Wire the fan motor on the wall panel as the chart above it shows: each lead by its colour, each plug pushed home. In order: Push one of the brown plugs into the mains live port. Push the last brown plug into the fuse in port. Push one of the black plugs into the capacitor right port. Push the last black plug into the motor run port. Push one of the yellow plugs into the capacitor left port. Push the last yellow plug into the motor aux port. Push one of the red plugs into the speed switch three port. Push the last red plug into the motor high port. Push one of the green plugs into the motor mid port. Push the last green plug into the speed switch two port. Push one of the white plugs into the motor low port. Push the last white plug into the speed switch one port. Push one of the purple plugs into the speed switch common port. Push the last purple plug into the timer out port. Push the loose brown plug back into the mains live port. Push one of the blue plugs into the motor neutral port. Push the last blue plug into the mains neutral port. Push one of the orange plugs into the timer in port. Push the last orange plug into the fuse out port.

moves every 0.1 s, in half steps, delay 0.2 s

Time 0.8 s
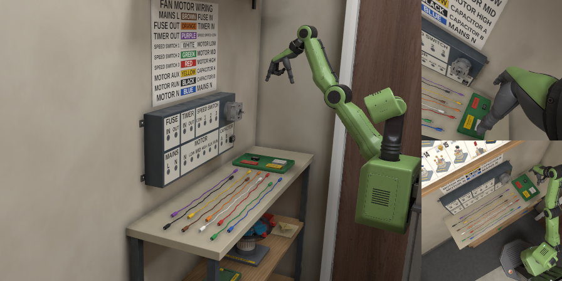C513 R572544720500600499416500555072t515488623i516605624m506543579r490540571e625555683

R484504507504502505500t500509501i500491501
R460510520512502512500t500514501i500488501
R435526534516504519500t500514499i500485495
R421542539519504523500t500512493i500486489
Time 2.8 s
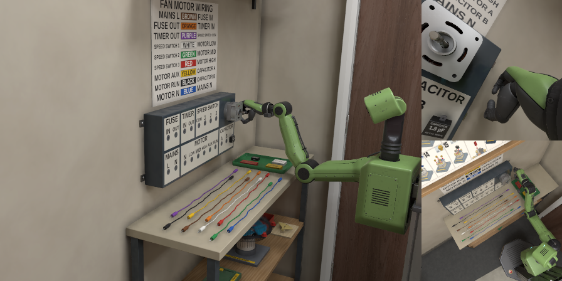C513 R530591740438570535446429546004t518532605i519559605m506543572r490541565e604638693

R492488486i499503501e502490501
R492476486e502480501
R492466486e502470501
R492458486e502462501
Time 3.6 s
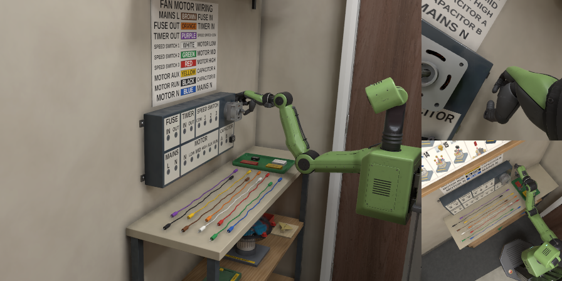C513 R530579740438570535446429546011t517528606i517565608m506543574r490540566e603628693

R491462488e502466501
R492468486e503470502
R492464486e503468502
R492466486e503470502
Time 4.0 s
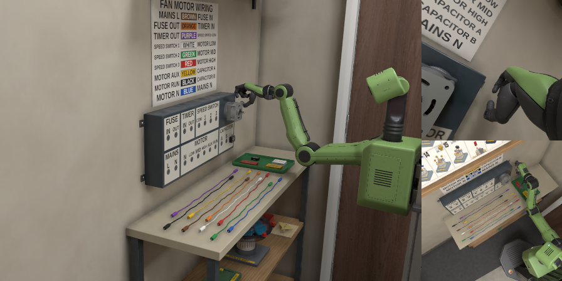C513 R530571741438570535446429546011t517528606i517565608m506543574r490540566e603619693

R492466486e502468501
R492466486e502468501
R491466488e503470502
R491466488e502470501
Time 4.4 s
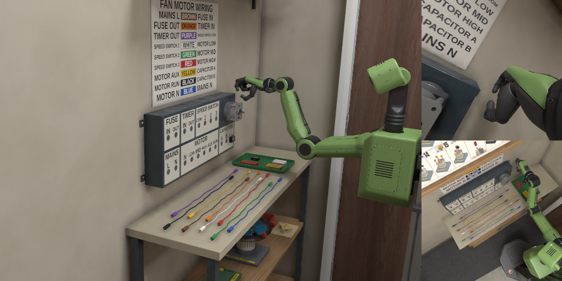C513 R530563741438570535446429546011t517528606i517565608m506543574r490540566e603611693

R490470485e502472501
R490472485e503474499
R490466485e503468499
R492460486e503464502
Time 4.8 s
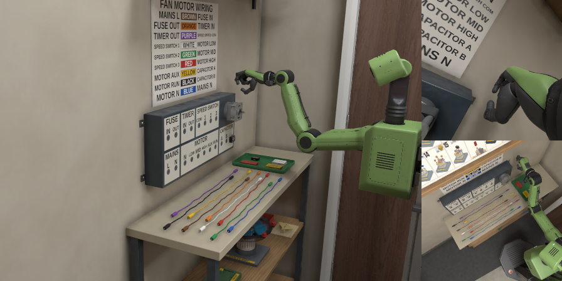C513 R530556741438570535446429546011t517528606i517565608m506543574r490540566e603604694

R492460486e502464501
R492462486e502466501
R490466485e502468501
R490468485e502470501
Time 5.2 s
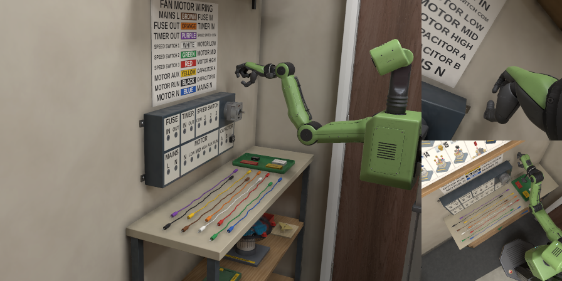C513 R530548741438570535446429546011t517528606i517565608m506543574r490540566e603596693

R490468485e503472499
R490464485e503468502
R490466485e503470502
R490474485e504476500
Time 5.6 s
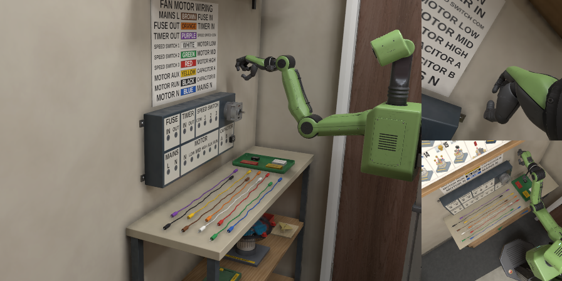C513 R530540741438570535446429546011t517528606i517565608m506543574r490540566e603589693

R490486485e504486500
hold
R490500485
hold
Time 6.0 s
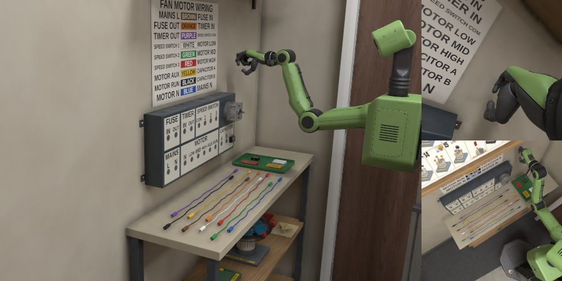C513 R530536741438570535446429546011t517528606i517565608m506543574r490540566e604583693

hold
hold
B500500495
B500500483
B500500468
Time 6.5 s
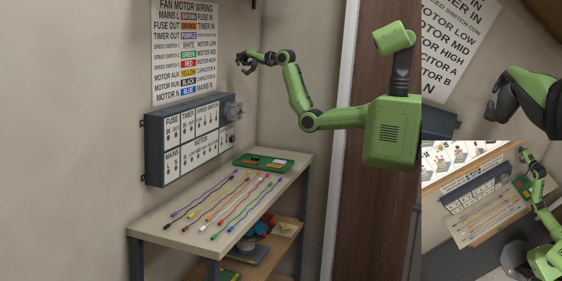C513 R530536741438570535446429546011t517528606i517565608m506543574r490540566e604583693

R496500488 B500500454
B500500442
R502498489 B500500433
B499500429
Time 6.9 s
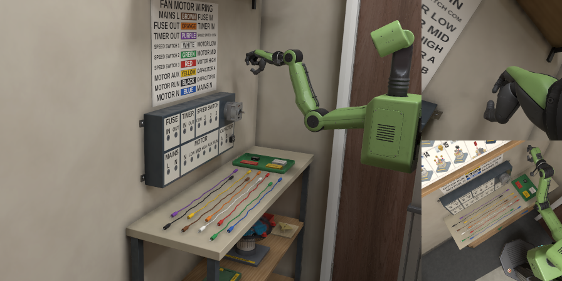C513 R545536754443570542451429551011t517528606i517565608m506543574r490540566e612583698

B500500427
R509498496 B500500429
R505500499502500501500 B500500434
R498500496 B500500444
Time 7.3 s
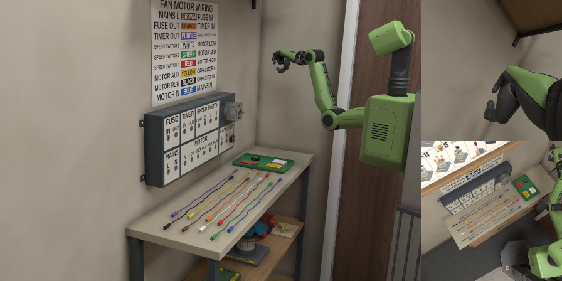C513 R580535774453570553464429561011t517528606i517565608m506543574r490540566e633583707

B500500455
B500500469
R478502494 B500500483
R470504491 B495500496
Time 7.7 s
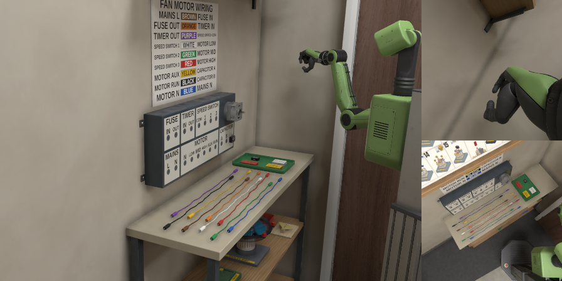C513 R611535786461569561474429565011t517528606i517565608m506543574r490540566e651583710

R476502490 B483500501
B467500501
B454500500
B448500500
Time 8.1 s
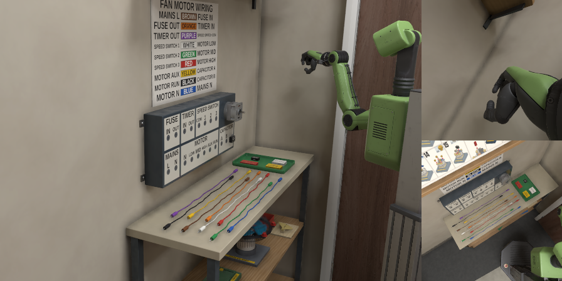C513 R611537784463570560474430566011t517528606i517565608m506543574r490540566e656583708

B449500500
B456500500
B468500501
B485500501
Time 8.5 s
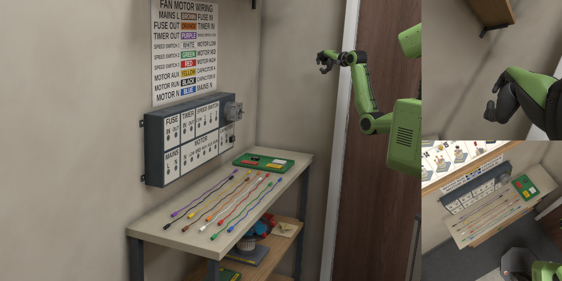C513 R627534763462569561475428565011t517528606i517565608m506543574r490540566e666583690

B498500503
B502500509
B501500516
B500500524
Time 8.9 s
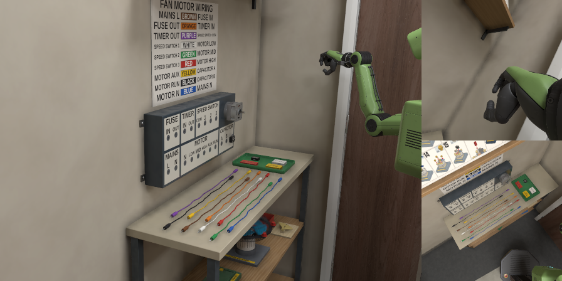C513 R626535758462570561474429565011t517528606i517565608m506543574r490540566e669583682

B500500531
R488498488500500500500 B500500537
B500500543
B500500550
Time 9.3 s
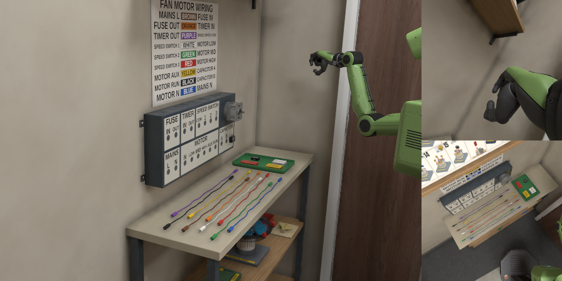C513 R612535753457569558469429563011t517528606i517565608m506543574r490540566e662583681

B500500556
B500500561
R488500486 B500500565
B500500570
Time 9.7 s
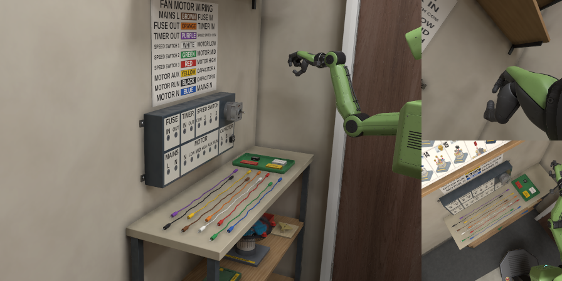C513 R585535742449570550460429558011t517528606i517565608m506543574r490540566e646583678

B500500574
B500500577
B500500580
B500500582
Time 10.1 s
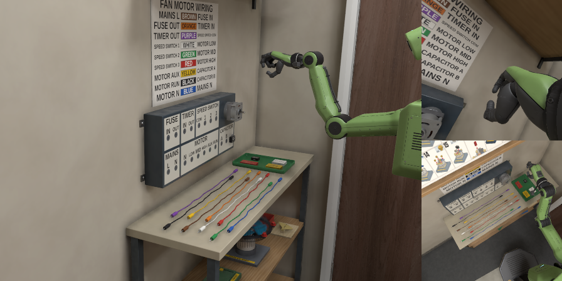C513 R551535718439570538448429548011t517528606i517565608m506543574r490540566e625583669

R491500483 B500500584
B500500585
B500500586
B500500586
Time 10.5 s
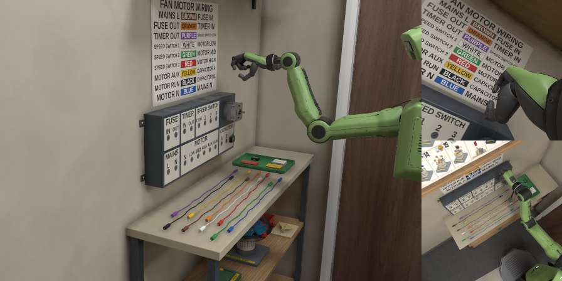C513 R520535683432570522438429534011t517528606i517565608m506543574r490540566e604583653

B500500585
B500500584
B500500582
B500500579
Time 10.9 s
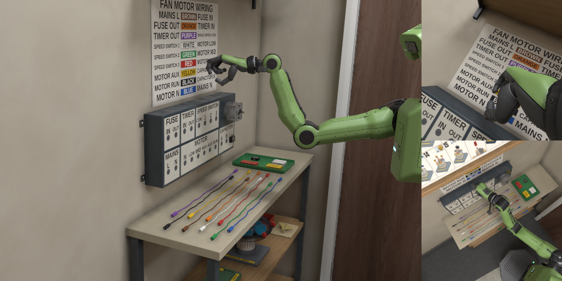C513 R497535639428570504432429517011t517528606i517565608m506543574r490540566e586583632

B500500575
B500500572
B500500568
B500500563
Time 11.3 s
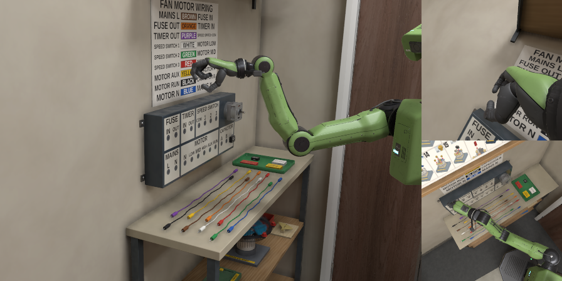C513 R487535590430570485430429499011t517528606i517565608m506543574r490540566e573583603

R503502483 B500500558
B500500552
B500500546
B500500540
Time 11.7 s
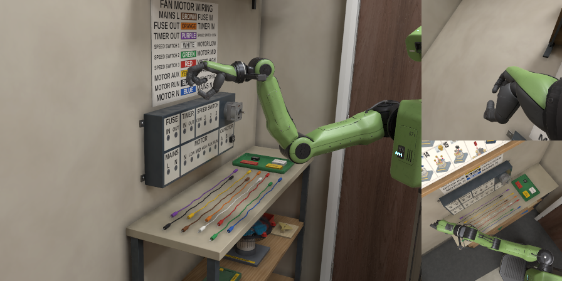C513 R486535560433570475431429488011t517528606i517565608m506543574r490540566e570583588

B500500534
R507502485 B500500528
B500500521
B500500513
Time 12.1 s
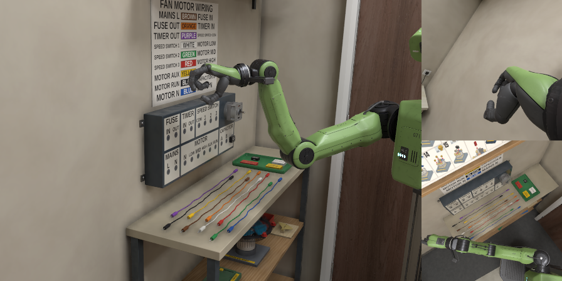C513 R489535538436570467433429480011t517528606i517565608m506543574r490540566e569583575

R507500485 B500500505
hold
hold
hold
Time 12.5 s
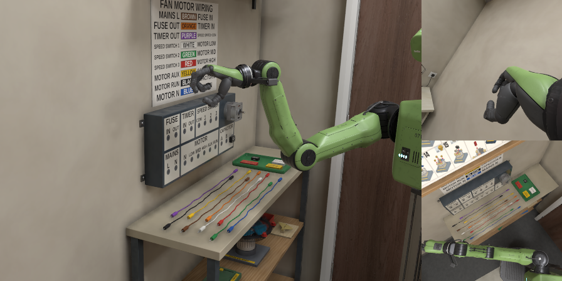C513 R490535532437570465433429478011t517528606i517565608m506543574r490540566e569583570

hold
R505526496497504493500
R501556510491508488500
R496586526488514481500
R494602534484516476500
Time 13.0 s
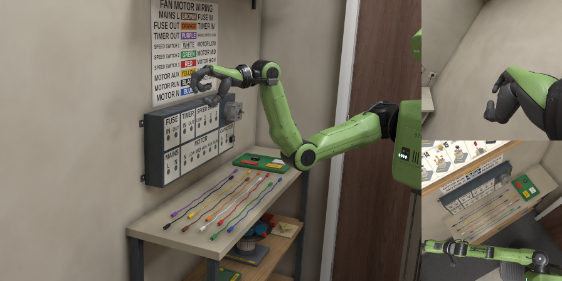C513 R490537533438570465432430479011t517528606i517565608m506543574r490540566e569584571

R496612537483520474500
R498614538483520474500
R498614538485522475500
R500614539485522475500
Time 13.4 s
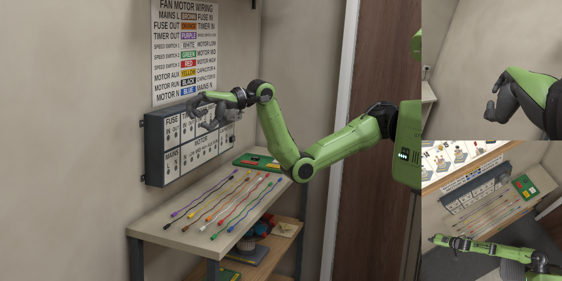C513 R488561545447576463418442498011t517528606i517565608m506543574r490540566e572601582

R500614539484524476500
R501614540484524476500
R502616539487524476500
R504616540487526476500
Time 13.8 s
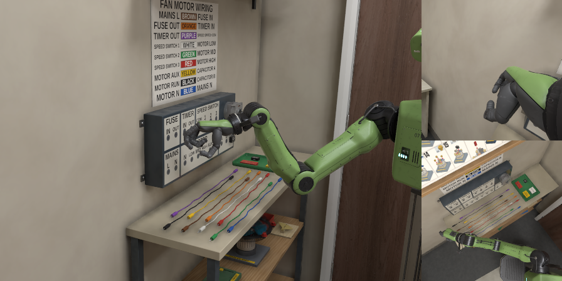C513 R488582555455580461411457515011t517528606i517565608m506543574r490540566e575611591

R504616540488526477500
R503616537488526477500
R505616531489524479500
R506614525492520481500
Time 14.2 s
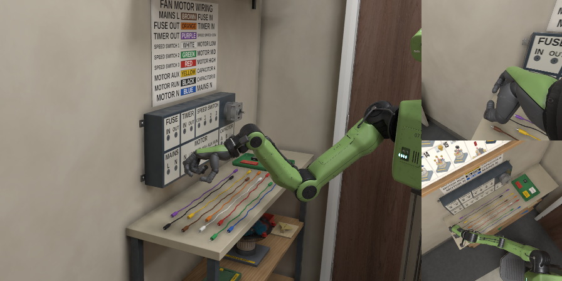C513 R488607567462583460410476536011t517528606i517565608m506543574r490540566e582620601

R505596510497512486500
R502572497499506490500
R502540489
hold
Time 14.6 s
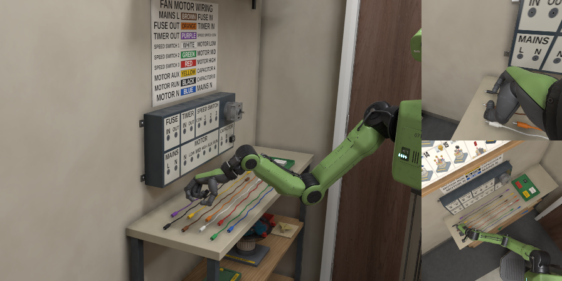C513 R489630575468585459413491549011t517528606i517565608m506543574r490540566e588626608

hold
R502502485
R499504486
R487516487501502498500
R473528491502504497500
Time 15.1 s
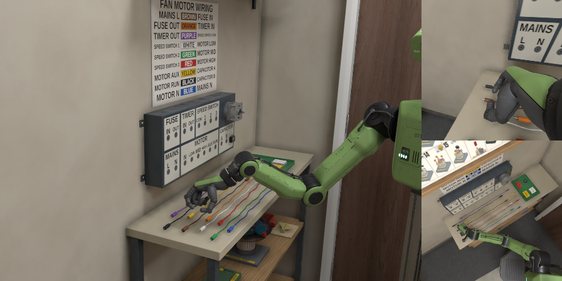C513 R489634575469586459414493550011t517528606i517565608m506543574r490540566e589627608

R469538493500504496500
R473544495
R480548495501502498500
R490552494
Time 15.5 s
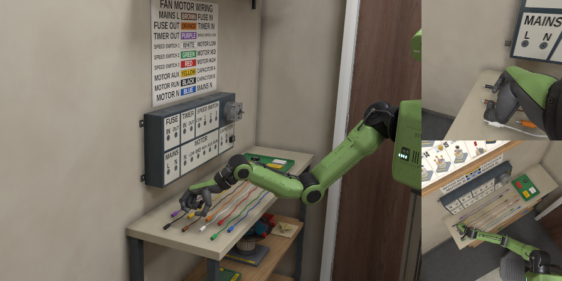C513 R485639576471587459414495551011t517528606i517565608m506543574r490540566e586625607

R496550491
R500546488500500500500
R503528488
Rt500504500i501496500
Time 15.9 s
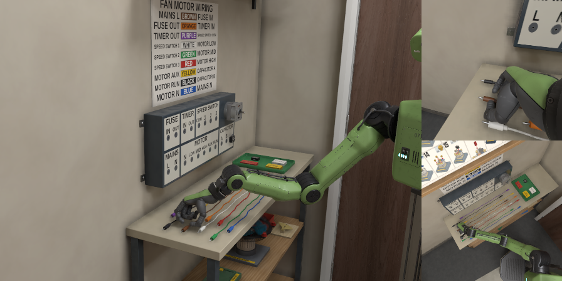C513 R481649578472587459414496551011t517528606i517565608m506543574r490540566e586625606

R503508488t500505500i501495500
hold
Ri500495500
Ri500495500
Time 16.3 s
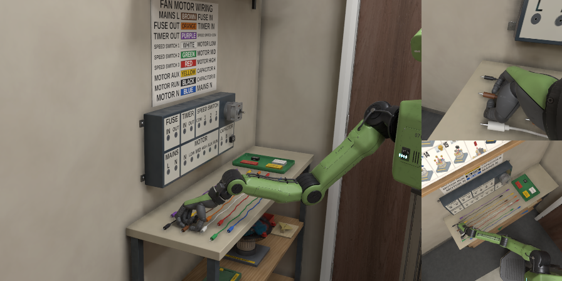C513 R482652577472587459414496551007t518531606i518563608m506543574r490540566e587625606

Rt499502501i500495500
Rt499503501
Rt499500500i500498499
Rt499504498i501495497m500500498r500501498
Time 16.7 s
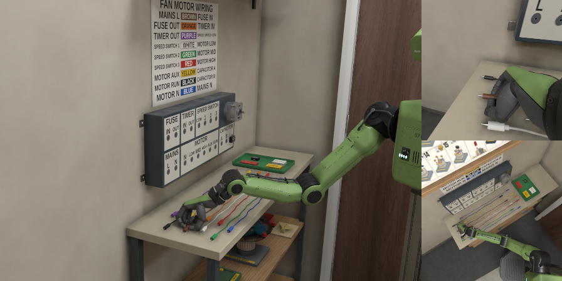C513 R482652577472587459414496551002t519534606i518558608m506543574r490540566e587625606

Rt500507496i502492495m500500497r500500497
R501502487t500508496i502491495m500500497r500500497
R501486487m500500497r500500497
R500466488502502501500t500507497i501493497m500500497r500500497
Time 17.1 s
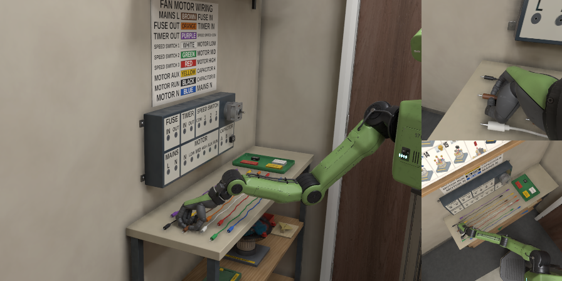C513 R481652577472587459414496551000t518534606i519556607m506543572r490540564e587625606

R499452490497508501500t500504498i500496498m500500497r500500497
R499452495490516497500t500503499i500496499m500500497r500501497
R495458504482528491500m500500497r500501497
R491464511475540487500
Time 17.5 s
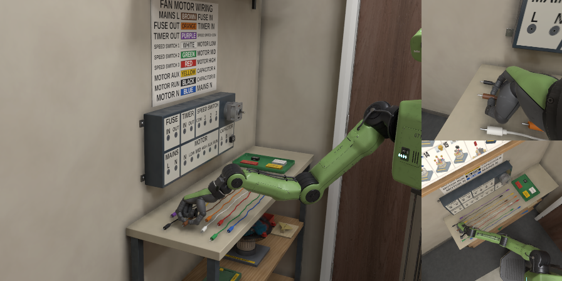C513 R481644578471586458416498554000t518534606i519556607m506543568r490540560e585623607

R491468518472548485500t500504498m500501498r500501499
R495468520471550487500i501496498
R498464522472552488500r500501499
R499462521474552489500
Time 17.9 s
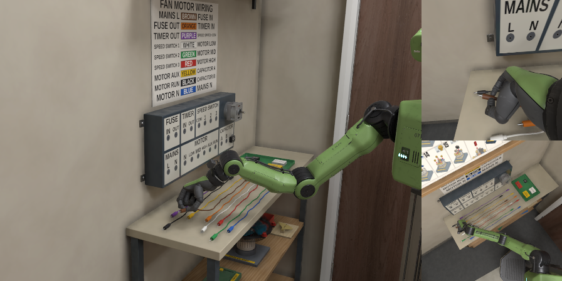C513 R480637583466581453433515573000t518534607i519555608m506544565r490541558e581619607

R501464514478544489500
R500474507485534491500
R499486497493518496500
R499496490498506499500
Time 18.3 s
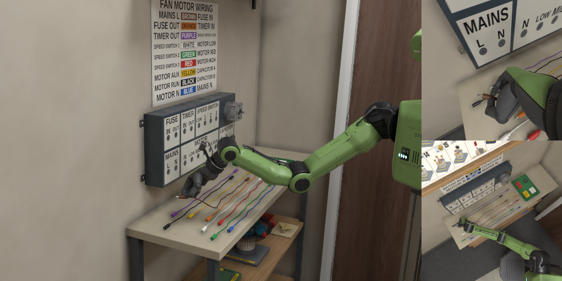C513 R479628590454574451467537587001t518534607i519555608m506544565r490542557e576613608

hold
hold
B500500502
B500500511
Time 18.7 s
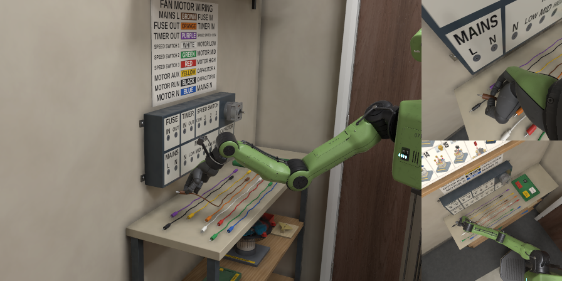C513 R480627591453574452472539588001t518534607i519555608m506544565r490542557e576613608

B500500524
B500500531
B500500525
hold
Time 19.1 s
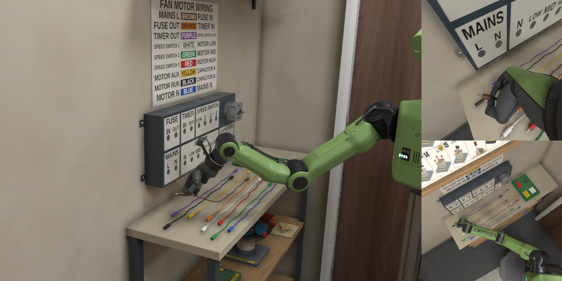C513 R479626585454574450469539587001t518534607i519555608m506544565r490542557e574613605

hold
hold
hold
hold
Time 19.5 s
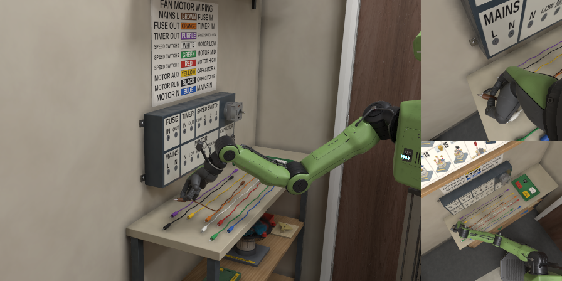C513 R479626576457574449465539585001t518534607i519555608m506544565r490542557e573613600

R500494496495514497500
R504484509490528494500
R507476523485544493500
R510472530482554491500
